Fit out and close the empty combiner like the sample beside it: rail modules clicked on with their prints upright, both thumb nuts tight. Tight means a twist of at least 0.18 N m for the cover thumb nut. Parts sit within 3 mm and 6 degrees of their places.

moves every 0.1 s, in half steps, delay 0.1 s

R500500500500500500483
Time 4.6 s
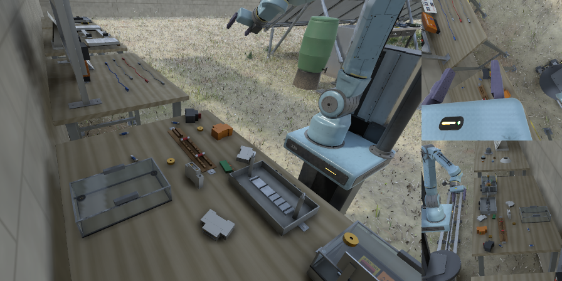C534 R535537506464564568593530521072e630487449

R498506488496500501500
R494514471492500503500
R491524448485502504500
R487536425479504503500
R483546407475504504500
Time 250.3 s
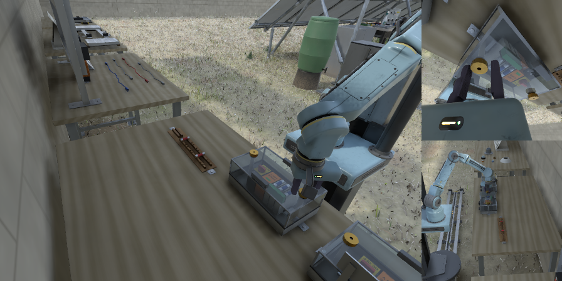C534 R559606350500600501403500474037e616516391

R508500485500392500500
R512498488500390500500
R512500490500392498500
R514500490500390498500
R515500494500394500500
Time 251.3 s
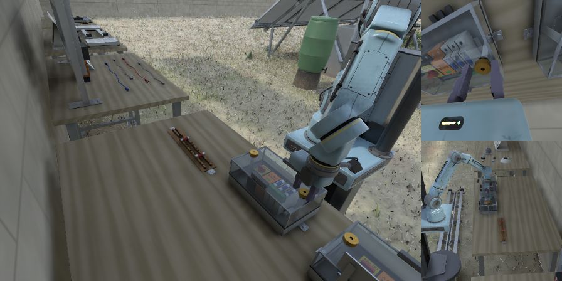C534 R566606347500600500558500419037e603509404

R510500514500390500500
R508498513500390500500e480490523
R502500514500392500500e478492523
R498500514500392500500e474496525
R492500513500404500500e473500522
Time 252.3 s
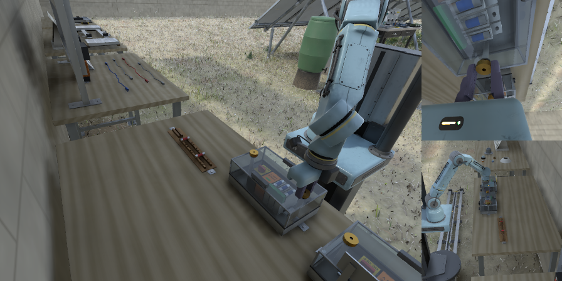C534 R566606352500600500586500551026e593507413

R500500500500500500500
hold
hold
R503500496500532502500
R503500494500568502500
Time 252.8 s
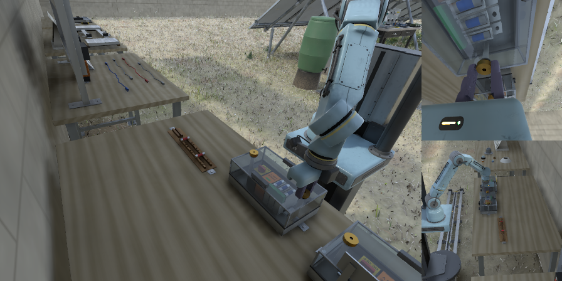C534 R566606352500600500590500543026e594507412

R501500490500594502500
R500502488500608500500
R498502488502618500500
R494502489502616500500
R491502491502616502500
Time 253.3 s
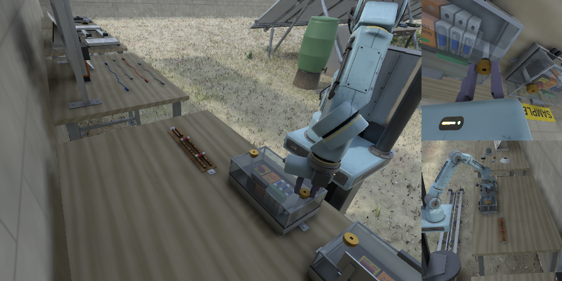C534 R566606349500600500585500448026e601508406

R489502492502620502500
R486502496502618502500
R484502500502618502500
R484502502502618500500
R483502506502618500500
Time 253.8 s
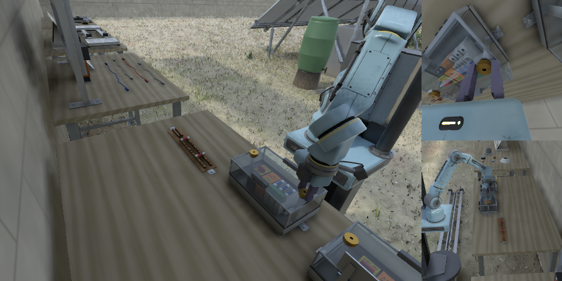C534 R563606347500600500482500402026e608511399

R484502510502618500500
R484504512502620502500e533516470
R488504516502618500500e535518471
R489504519502618500500
R491504519502618500500
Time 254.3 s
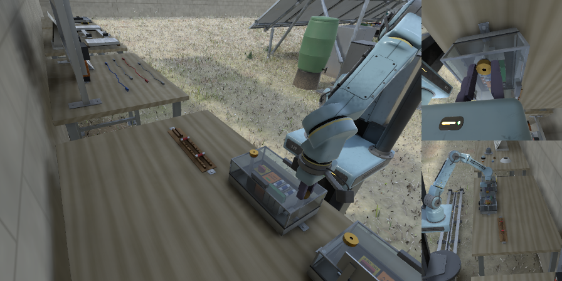C534 R561606348501600499408500461026e616515392

R495504521504620501500
R497504522504616501500
R501504522502618500500
R503504521502618502500
R505504519504616503500
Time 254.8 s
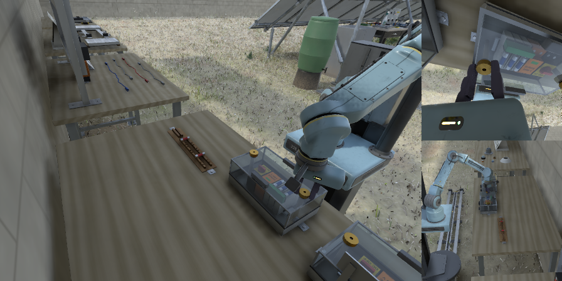C534 R561606351501600499424501565026e627521385

R506504517504600501500
R504504515504582501510
R500504512504546501500
R501502506502518500500
R502502500
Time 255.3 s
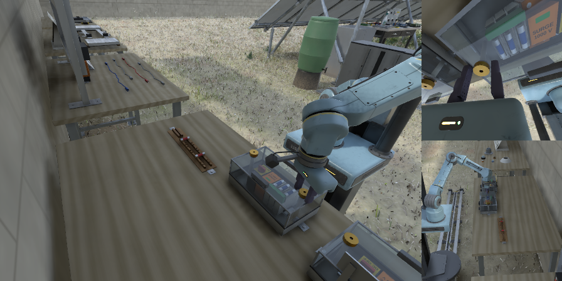C534 R562606354501600499474501597036e633527380

R500500500502494500500
R494500501500466500500
R492500503500434500500
R488500500500408500500
R487500490500390498500
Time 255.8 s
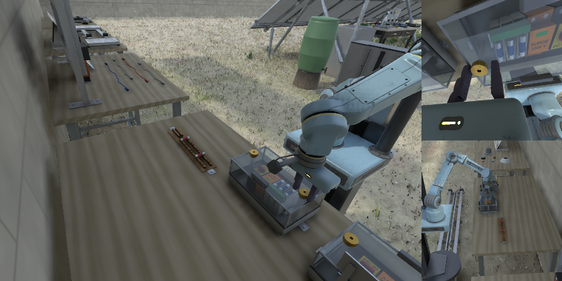C534 R561607354500600500436500576036e628522384

R490500484500382498500
R494500483498382498500
R499498482498382498500
R501498482500380498500
R505500482500382500500
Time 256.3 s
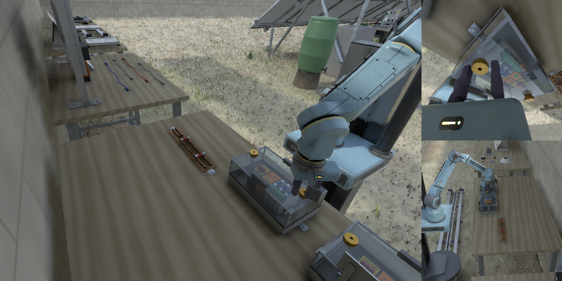C534 R559606350500600500403500476036e616516391

R509500483500382500500
R510500485500384498500
R514500490500384498500
R515500492500382500500
R519498497500380500500
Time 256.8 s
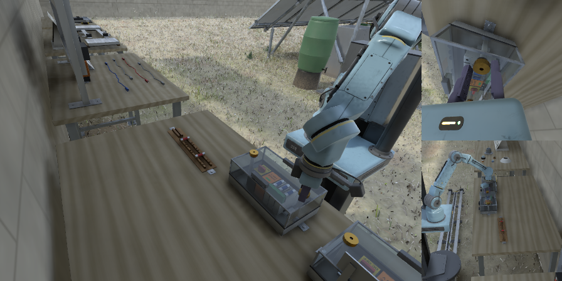C534 R563607346500600500489500401036e608512398

R518500499500382498500
R518500505500382498500
R515500508500382500500
R515498510500382500500
R512500512500382500500
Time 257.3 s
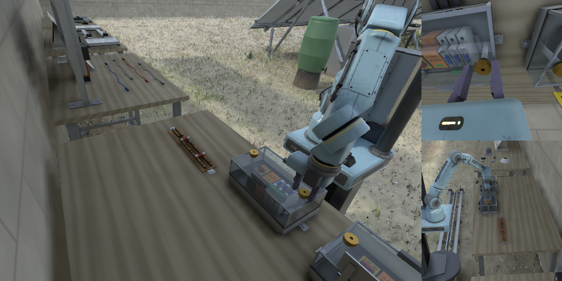C534 R566606348499600500577501436036e602509405

R508500515500380498500e480490525
R502498516500384498500e478492525
R498500516500388500500
R494500511500402500500
R493500509500414500482
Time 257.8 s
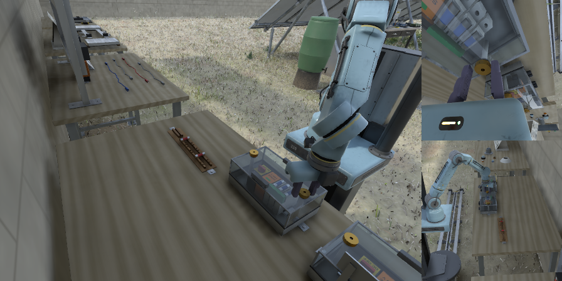C534 R567606352500600500594500535036e595507411

R495500505500448500500
R498500502
hold
hold
hold
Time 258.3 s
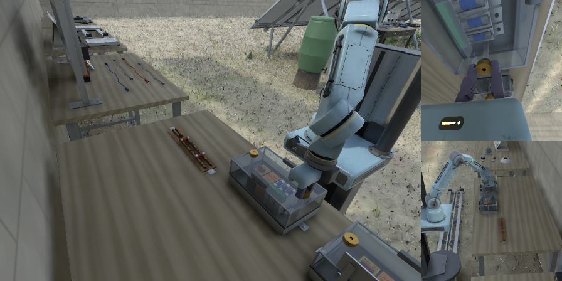C534 R566606352500600500583500555026e593507413

hold
hold
R503500496500532500500
R503500494498568500500
R501500490498594500500
R499502490500608500500
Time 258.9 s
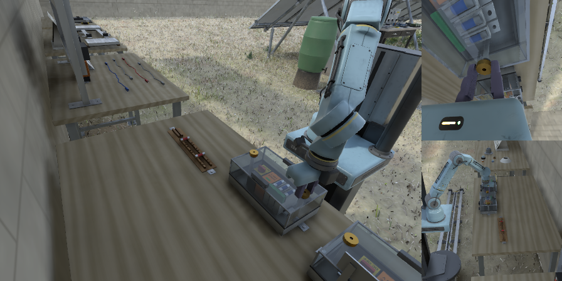C534 R566606351500600500597500525026e596507410

R498502488500616500500
R494502489500618500500
R491502491500618500500
R487502492500618500500
R484502496500618500500
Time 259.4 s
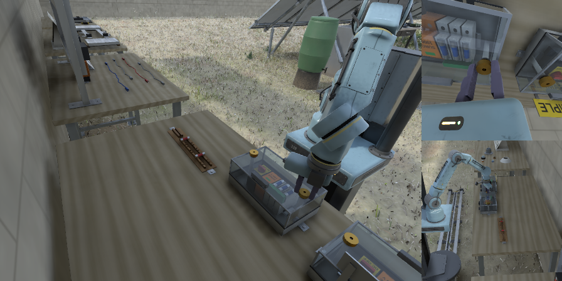C534 R566606348500600500567500426026e603509403

R484502498500618500500
R482502501500620500500
R483502506502620500500
R482504510502620502500
R484504512502618502500
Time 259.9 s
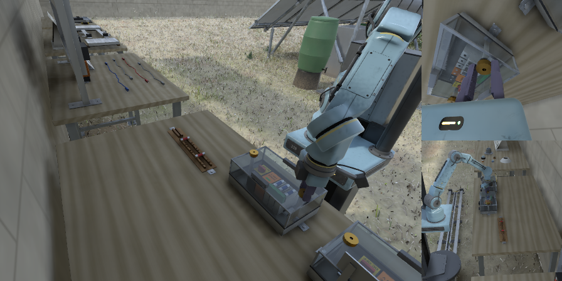C534 R562606347500600500455500411026e610512397

R486504516502618500500
R487504518502620500500e535518471
R489504519502616502500
R493504521502618502500
R497504522502616500500
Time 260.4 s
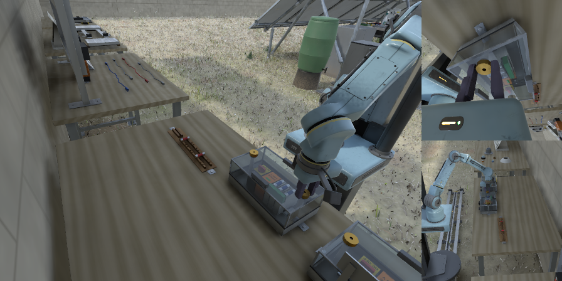C534 R560606349500600499400500499026e619516390

R499504522504618501500
R501504520504616501500
R503504519504614503500
R504504517504602503500
R504504515504582503510
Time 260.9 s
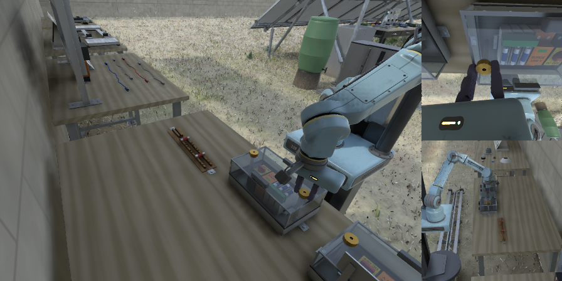C534 R562606352501600499442501582026e630524382

R500504512504548503500
hold
R500502502502502500500
R500502500500494500500
R494500501500466500500
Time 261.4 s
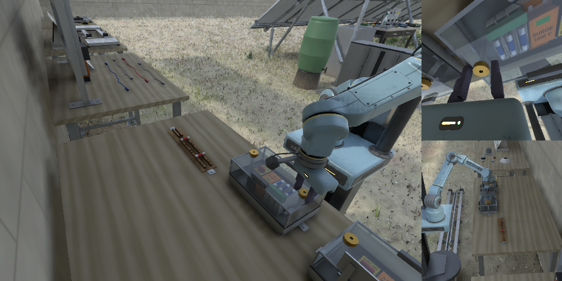C534 R562607354500600500467500594036e632526381

R490500503500434498500
R488500498500408498500
R487500490500390500500
R490498484500384500500
R494498483500380498500
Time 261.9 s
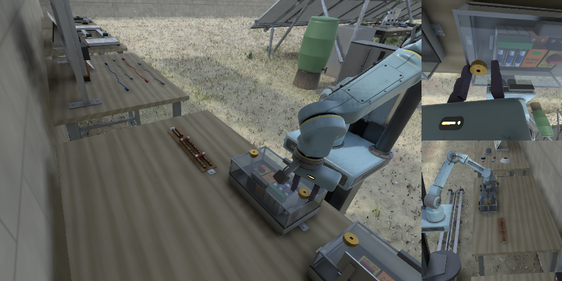C534 R559607353500600500412500548036e622519387

R499498482500380498500
R501500482498382498500
R505500482498382498500
R508500485500382500500
R514500486500384500500
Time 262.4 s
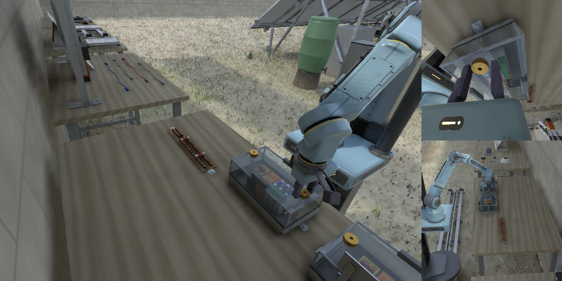C534 R560607348500600500425500434036e612514394

R516500488500382498500
R515498494500382498500
R517500496500384500500
R518500501500382500500
R518500505500380500500
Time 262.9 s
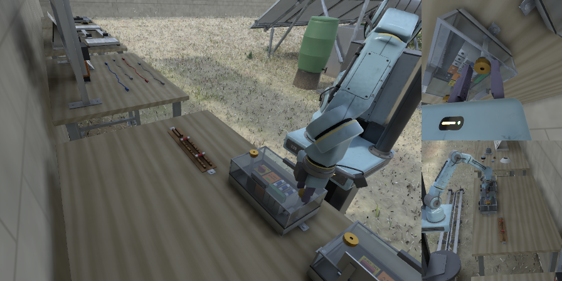C534 R564607346500600500515500401036e605510401

R517498509500382500500
R515498510500380500500
R510500514500382498500
R506500515500384498500e478492525
R502500516500386500500
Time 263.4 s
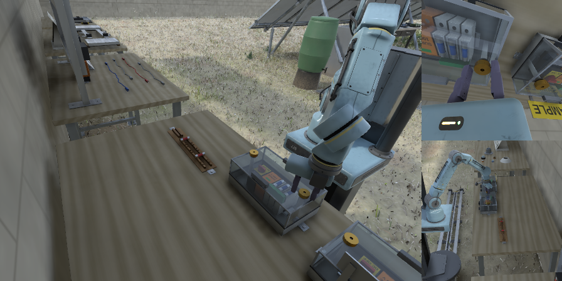C534 R567607350500600500598500478036e598508408

R500500514500386500500
R492500511500400500500
R493500509500418500482
R495500505500452500500
R498500502500482500500
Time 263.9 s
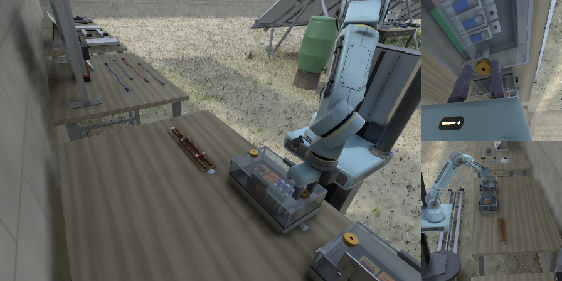C534 R566607352500600500582500557027e592507413

hold
hold
hold
R500500500500502500490
hold
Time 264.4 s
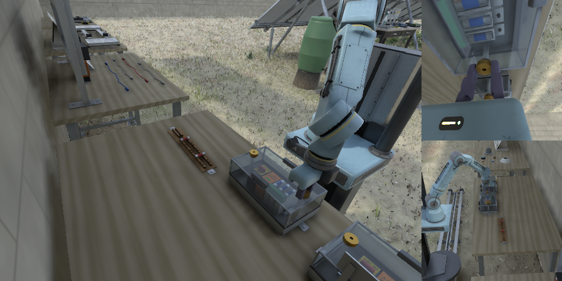C534 R566607352500600500581500558026e592507413

hold
hold
hold
R503500496500530500500
R503500494500560500500
R503502492500584500500
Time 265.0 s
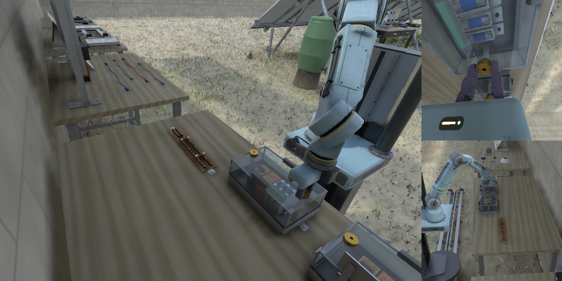C534 R566607352500600500589500545025e594507412

R501502490500600500500
R499502490500604500500
R497502490500608500500
R493502491500606500500
R491502491500608500500
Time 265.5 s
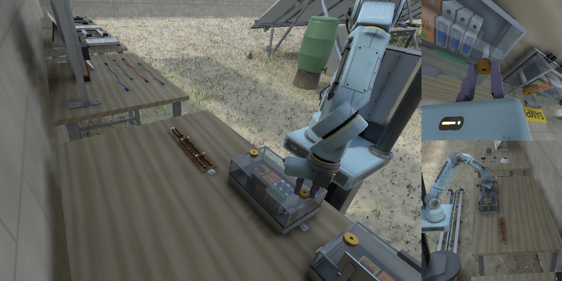C534 R566607349500600500590500456025e600508406

R489502494500608500500
R486502496500608500500
R486502498500606500500
R486504500500606502500
R485504504502606502500
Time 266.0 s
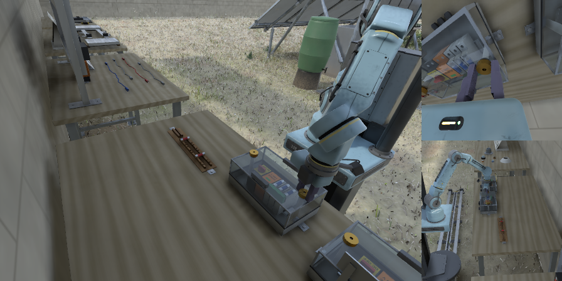C534 R564606347500600499512499401025e607510400

R485504506502606500500
R484504510502606500500e528514474
R486504512502602500500e530516474
R488504510502582500500
R492504511502554500500
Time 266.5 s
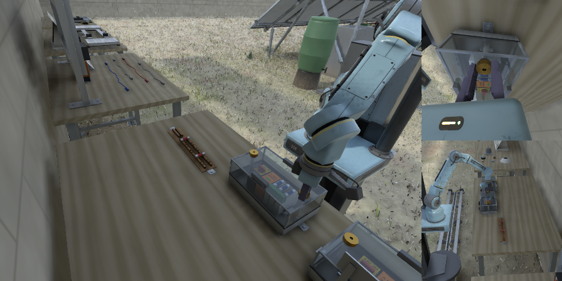C534 R561606348500600500422500437025e614514394

R493504509502538502500
R495504509502534502500
R495504509502532500500
R495504509502532500500
R495504509502532500500
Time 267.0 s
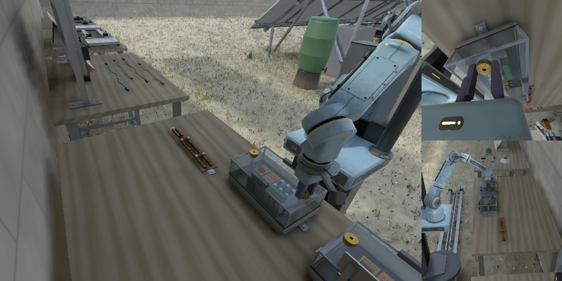C534 R561606348500600500407500464025e616515392

R495504509502532500500
R495504509502532502500
R497504510502532502500
R497504508502532502500
R495504507502532500500
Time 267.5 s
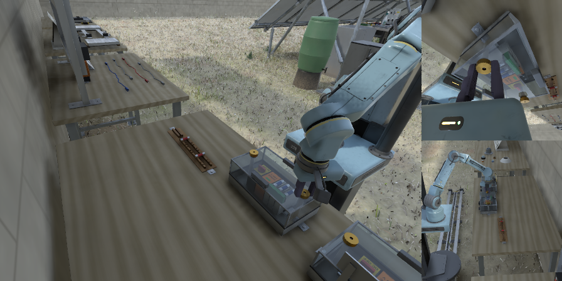C534 R561606350500600500400500493025e619516390

R495504507500534500500
R495504507500530502500
R495504505502524502500
R498500500500494500500
hold
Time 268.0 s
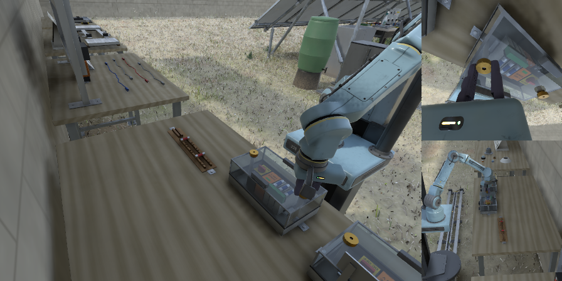C534 R561606350501600500401501515025e621517389

R498500500
hold
R500500500500498500500
R500500500500500500500
R500500502500508500500
R502500502500516500500
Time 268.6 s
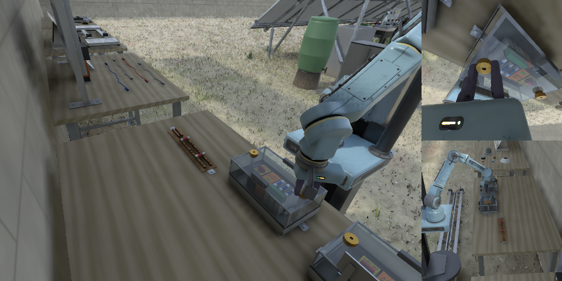C534 R561606350501600500401501514025e621517389

R502500502502522500500
R502500502502522500500
hold
hold
R500500500500502500510
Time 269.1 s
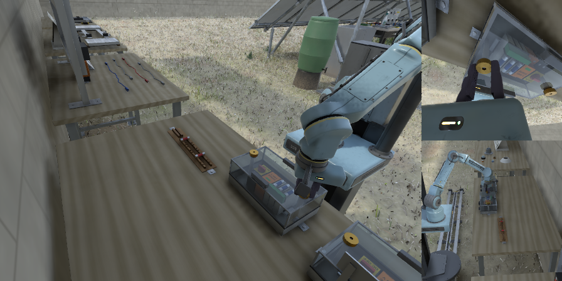C534 R561606351500600500403500526025e622518388

R500500500500502500509
hold
hold
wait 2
R498494502
R496486501
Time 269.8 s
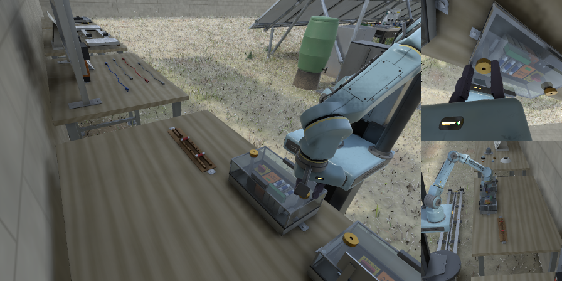C534 R561606351500600500404500527034e622518388

R496480501
R500478502498500502500
R503466505495500503500
R507452507489500508500
R512442516477500517500
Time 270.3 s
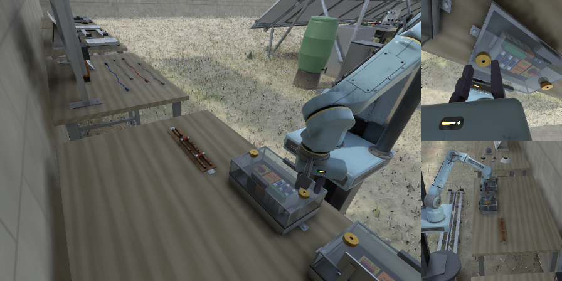C534 R561599352498600497404499526034e624512394

R517438523468500524500
R519442525466500525500
R515452520471500522500
R512464516480500515500
R508472511484500510500
